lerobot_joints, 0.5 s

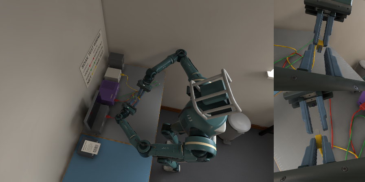R joints 92 64 -95 115 -79 49 -18, 462 -158 131, 26 57 -78, 91 -42 0, 12. L joints 74 9 -96 53 -5 68 -107, 479 -121 123, -40 -91 -6, -92 40 -1, 23. Torso joints 357. Base. Camera 373 539 1271, 9 -54 -84, -98 -21 4
{"right_j1.pos": 91.9, "right_j2.pos": 63.8, "right_j3.pos": -95.4, "right_j4.pos": 115.3, "right_j5.pos": -79.4, "right_j6.pos": 48.7, "right_j7.pos": -18.5, "right_grip.pos": 11, "left_j1.pos": 74.0, "left_j2.pos": 9.4, "left_j3.pos": -96.2, "left_j4.pos": 53.0, "left_j5.pos": -4.6, "left_j6.pos": 68.0, "left_j7.pos": -107.0, "left_grip.pos": 21, "t1.pos": 356.6, "forward.pos": 0.0, "left.pos": 0.0, "turn_left.pos": 0.0}

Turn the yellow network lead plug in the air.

{"right_j1.pos": 92.0, "right_j2.pos": 63.8, "right_j3.pos": -95.4, "right_j4.pos": 115.3, "right_j5.pos": -79.4, "right_j6.pos": 48.7, "right_j7.pos": -18.5, "right_grip.pos": 0, "left_j1.pos": 73.9, "left_j2.pos": 9.1, "left_j3.pos": -96.2, "left_j4.pos": 53.3, "left_j5.pos": -4.7, "left_j6.pos": 67.4, "left_j7.pos": -107.0, "left_grip.pos": 0, "t1.pos": 356.6, "forward.pos": 0.1, "left.pos": 0.0, "turn_left.pos": 0.0}
